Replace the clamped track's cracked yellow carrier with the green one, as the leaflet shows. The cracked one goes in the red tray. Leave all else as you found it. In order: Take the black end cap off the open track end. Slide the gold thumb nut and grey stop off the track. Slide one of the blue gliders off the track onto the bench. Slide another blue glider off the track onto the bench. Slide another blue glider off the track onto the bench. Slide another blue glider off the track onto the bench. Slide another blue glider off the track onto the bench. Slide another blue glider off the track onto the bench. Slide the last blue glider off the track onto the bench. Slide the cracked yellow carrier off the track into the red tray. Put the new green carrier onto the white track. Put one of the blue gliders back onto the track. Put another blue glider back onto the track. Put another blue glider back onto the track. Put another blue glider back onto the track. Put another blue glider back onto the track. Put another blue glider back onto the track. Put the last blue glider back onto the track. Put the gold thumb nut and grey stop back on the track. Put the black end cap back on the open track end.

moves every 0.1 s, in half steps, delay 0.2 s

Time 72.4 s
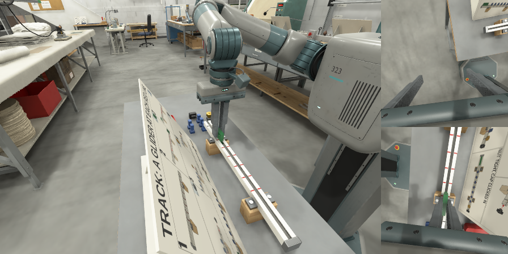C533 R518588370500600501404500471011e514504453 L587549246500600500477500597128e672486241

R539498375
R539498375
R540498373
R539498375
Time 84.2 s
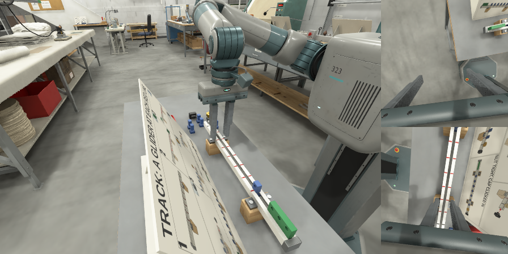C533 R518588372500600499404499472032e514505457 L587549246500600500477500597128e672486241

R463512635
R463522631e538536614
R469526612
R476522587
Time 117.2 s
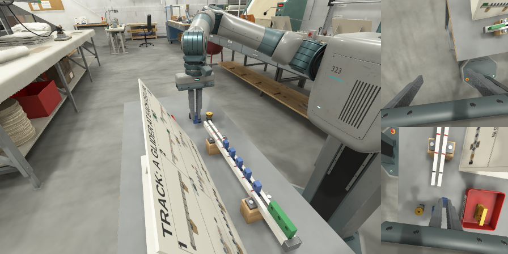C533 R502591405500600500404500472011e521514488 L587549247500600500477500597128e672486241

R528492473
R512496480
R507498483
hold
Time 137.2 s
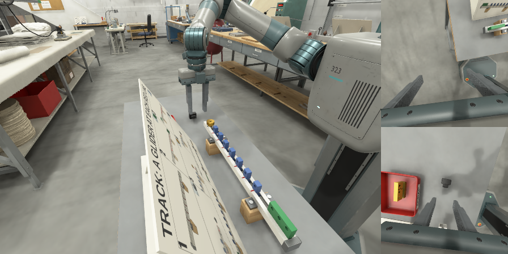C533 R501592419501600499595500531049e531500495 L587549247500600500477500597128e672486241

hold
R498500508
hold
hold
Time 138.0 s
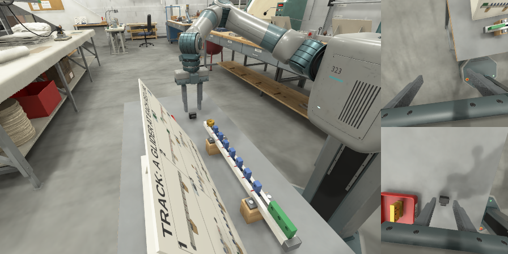C533 R497596430501600500596499529049e534508504 L587549247500600500477500597128e672486241

R502500500500374500500
R502502500500372500500
R500500500498372500500e495518505
R502502502498372500500
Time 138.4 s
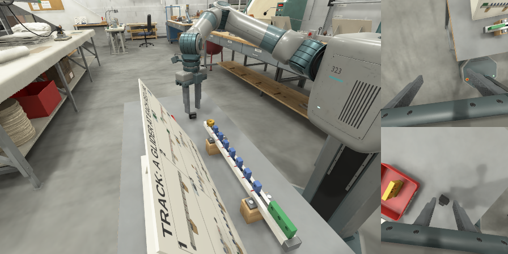C533 R497596430500600500567500574049e533511504 L587549247500600500477500597128e672486241

R500502502498372500500
R502502502500372500500e496514501
R502502502500372500500
R502500500500372500500
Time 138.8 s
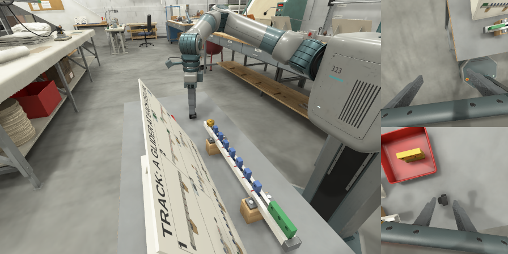C533 R497596430500600500498500600049e532514506 L587549247500600500477500597128e672486241

R502502500500372500500e495518503
R502502500500372500500
R500502502500372500500e497512504
R502502502498372500500
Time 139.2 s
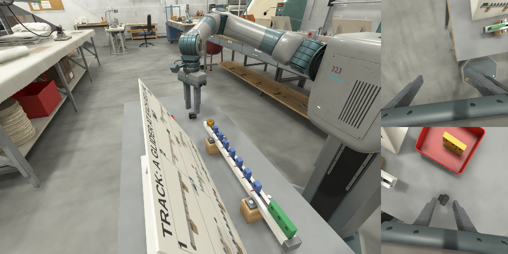C533 R497597430500600500431500572049e532517506 L587549247500600500477500597128e672486241

R502502500498376500500
R502508500498396500500e496512499
R502516500500424500500
R502530502500456500500
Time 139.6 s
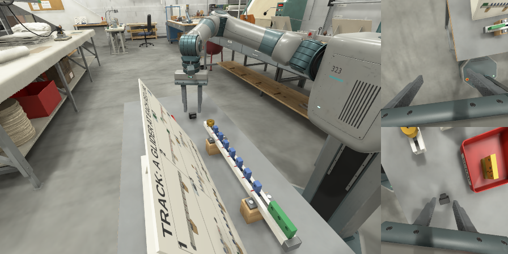C533 R497597430500600500400500498049e531520507 L587549247500600500477500597128e672486241

R502540502
R502532502
hold
R502504500
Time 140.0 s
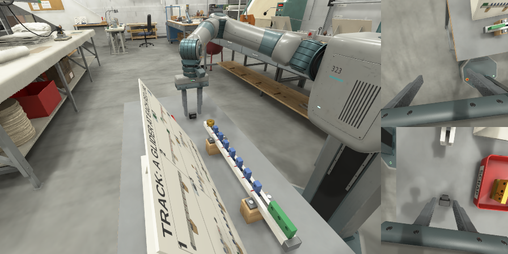C533 R497602430500600500404500472049e531521507 L587549246500600500477500597128e672486241

hold
hold
hold
R500498500500500500460
R502498500500500500460
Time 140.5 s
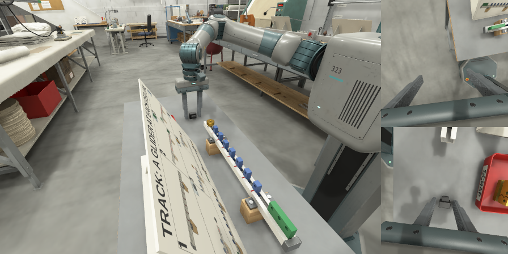C533 R497604430500600500404500472049e530523507 L587549247500600500477500597128e672486241

R502498500500500500460
R502498502500500500490
R502498502500500500490
R502498502500500500490
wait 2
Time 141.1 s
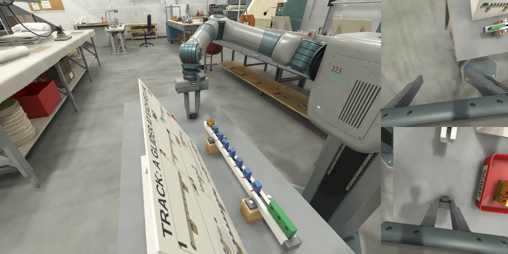C533 R497604430501600500404501472031e530523507 L587549247500600500477500597128e672486241

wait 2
R504480493
R510464482
R522454451
R538460424e472462447
R548466402e462458427
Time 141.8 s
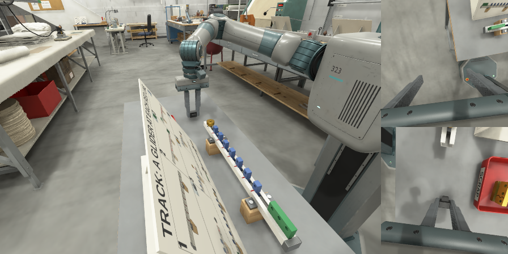C533 R497601428500600500404500472031e530522506 L587549247500600500477500597128e672486241

R550472396e460458416
R546478405
R537484420
R526490444
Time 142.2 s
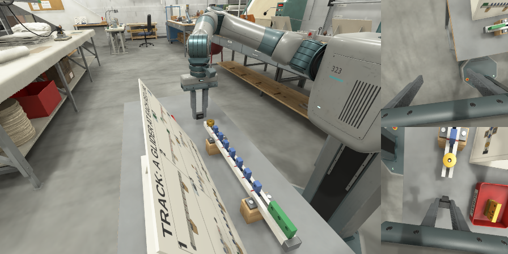C533 R505595412500600501404500472031e525515495 L587549246500600500477500597128e672486241

R518494463
R511498476
R508500481
R505500487
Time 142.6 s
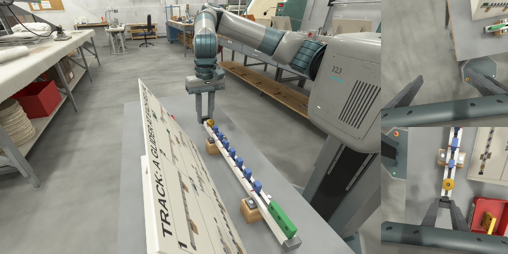C533 R509594402500600500404501472031e520512486 L587549246500600500477500597128e672486241

hold
hold
R502498502
hold
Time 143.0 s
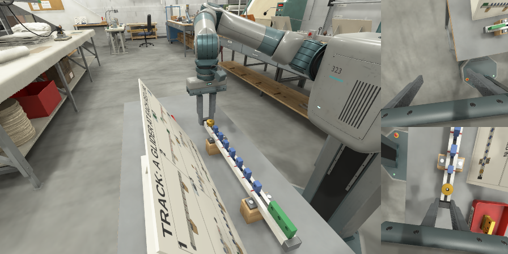C533 R510594400501600500404501472031e519511483 L587549246500600500477500597128e672486241

hold
R503498496
R504498493
R504498489
R507498487
R507498485
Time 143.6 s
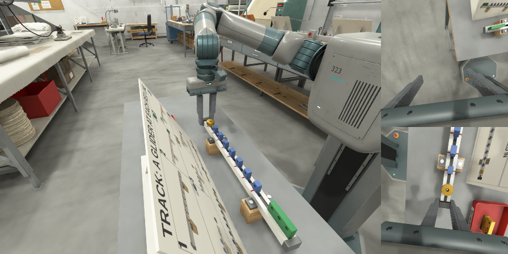C533 R510594400500600501404501472031e519511482 L587549247500600500477500597128e672486241

R507498485
hold
hold
hold
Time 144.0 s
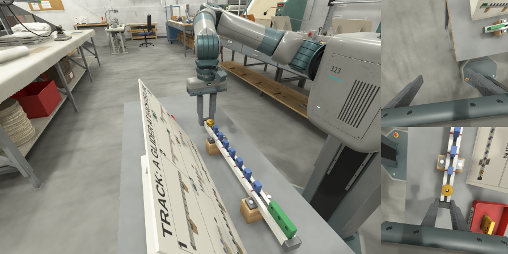C533 R510594399500600501404501472031e519511481 L587549247500600500477500597128e672486241

R506498493
R502498500
R501498504
R501498506
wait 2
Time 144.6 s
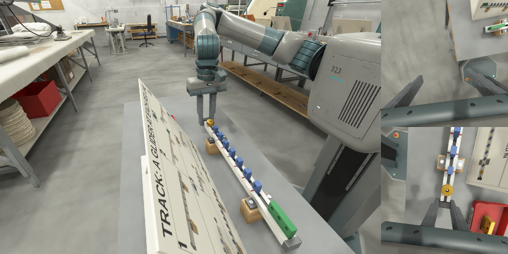C533 R510594399500600500404501472031e519512482 L587549247500600500477500597128e672486241

hold
R501498504500500502519
hold
hold
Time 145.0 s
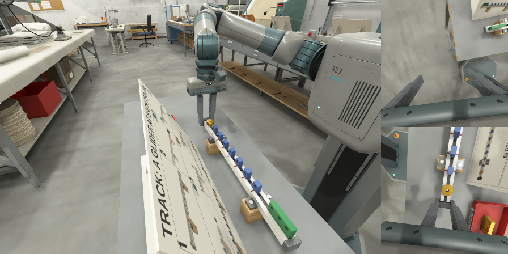C533 R510594399500600500404500471045e519512483 L587549246500600500477500597128e672486241

hold
hold
hold
R502472502e507482497
R501442504e514468503
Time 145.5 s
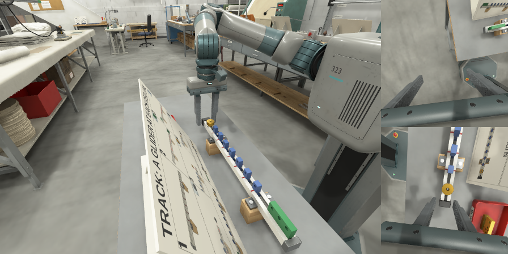C533 R510594400500600500404500472050e519512483 L587549246500600500477500597128e672486241

R509406516e527454516
R520388533e538452534
R533384558e550456555
R540392575e558464569
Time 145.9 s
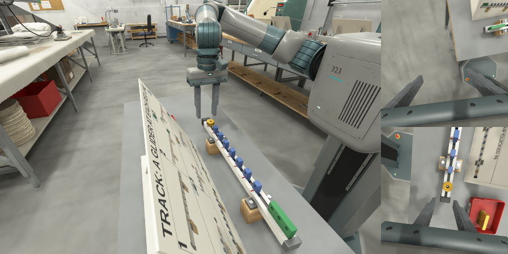C533 R510584401500600500404500472050e521507484 L587549246500600500477500597128e672486241

R540414575
R534434562
R521462539
R511482518
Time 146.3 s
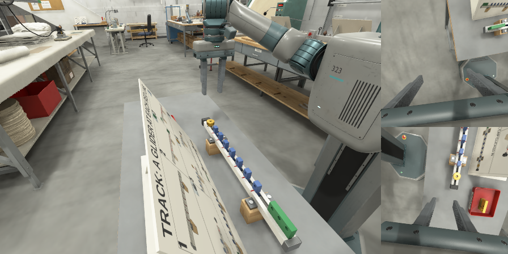C533 R516567412499600499404499472050e531501495 L587549247500600500477500597128e672486241

hold
hold
hold
hold
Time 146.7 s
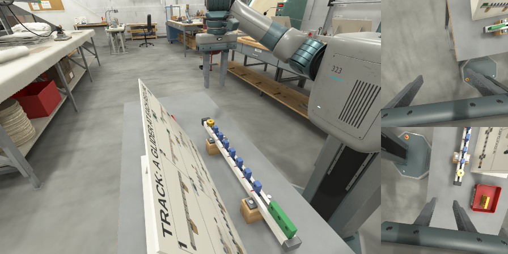C533 R518563415500600500404500472050e534500499 L587549246500600500477500597128e672486241

hold
hold
R502498502
hold
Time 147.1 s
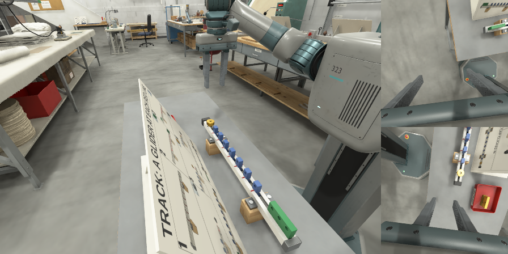C533 R518563415500600500404500472050e534500499 L587549247500600500477500597128e672486241

hold
hold
hold
hold
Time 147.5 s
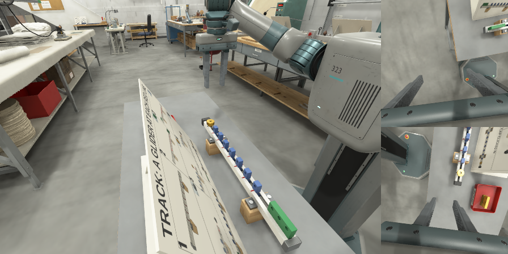C533 R518563415500600500404500472050e534500499 L587549246500600500477500597128e672486241

done
